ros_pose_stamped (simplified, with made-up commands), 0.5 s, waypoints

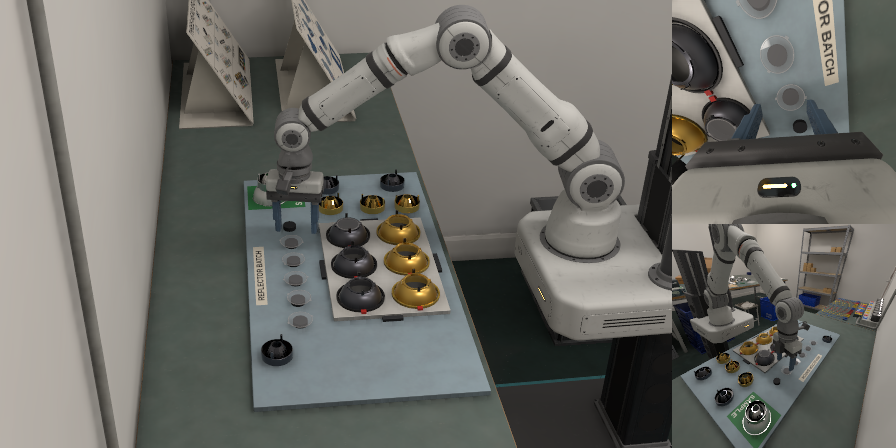R 648 -79 61, -1 0 -100, 97 -24 -1, 64. Base. Camera 772 1612 1166, -10 -83 -54, -99 12 0
pose: {position: {x: 0.6483, y: -0.0792, z: 0.0613}, orientation: {x: -0.789, y: -0.615, z: 0.003, w: 0.003}}
gripper: {position: 0.0643}
base: {forward: 0.0000, left: 0.0000, turn_left: 0.000}

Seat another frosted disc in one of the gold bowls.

pose: {position: {x: 0.6584, y: -0.0788, z: 0.0488}, orientation: {x: -0.798, y: -0.603, z: 0.002, w: -0.001}}
base: {forward: 0.0001, left: 0.0000, turn_left: 0.000}
